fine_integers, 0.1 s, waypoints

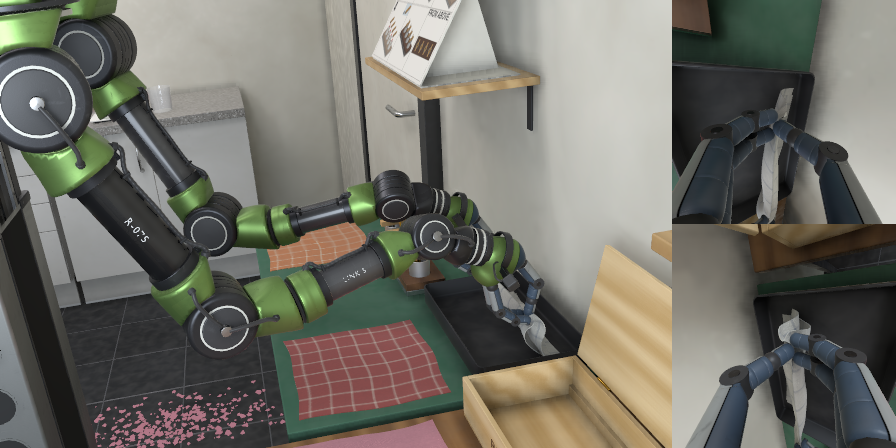R 743 -107 98, 49 0 -87, -87 1 -49, 0, tips 0 2 142, 12 15 146, -12 17 145. L 742 101 97, 49 -1 -87, 87 1 49, 0, tips 0 -3 142, 12 -15 145, -12 -17 145. Base. Camera 308 -1084 695, 12 92 -37, 98 -17 -10
74270,-10719,9765,-19264,19429,-4993,0,0,228,14231,1152,1485,14564,-1151,1672,14499,74229,10092,9741,19214,19425,4949,0,0,-296,14206,1152,-1498,14541,-1151,-1714,14478,0,0,0

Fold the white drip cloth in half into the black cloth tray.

74877,-10834,10369,-19267,19433,-4998,0,0,1098,13743,1152,592,14219,-1152,1187,14340,74190,10098,9641,19051,19425,5087,0,0,-1062,13748,1152,-554,14210,-1152,-1223,14333,3,35,1
